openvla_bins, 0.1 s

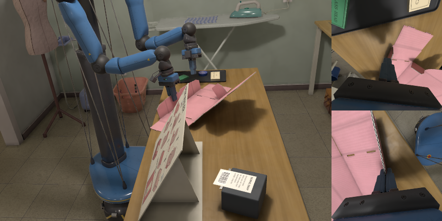R 36 -60 1569, 23 90 37, -77 -7 64, 6. L 148 -204 1717, 12 98 13, 83 -2 -56, 0. Base. Camera 749, -10 -87 -48

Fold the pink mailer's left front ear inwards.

128 128 128 128 128 128 1 128 128 128 128 128 128 0 128 128 128
